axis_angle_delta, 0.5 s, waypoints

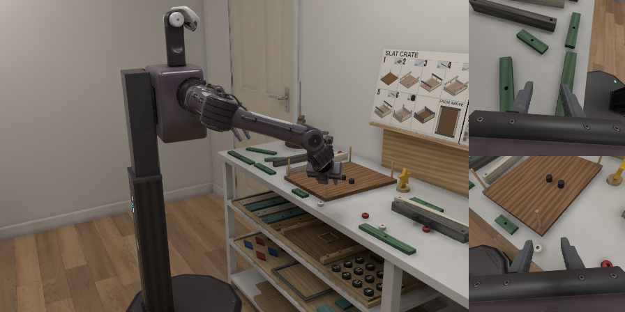R 451 -442 114, 49 55 -68, 74 -67 0, 44. L 438 298 92, 21 -68 -71, -96 -29 0, 44. Base. Camera -336 -1654 668, 33 89 -30, 93 -36 -4

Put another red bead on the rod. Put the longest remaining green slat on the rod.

right position: -1.7 1.4 -4.4; rotation: -0.21 0.19 0.96 8.0
left position: -4.4 -1.0 -2.0; rotation: 0.00 0.04 -1.00 8.7
base: 0.0 0.0 0.0
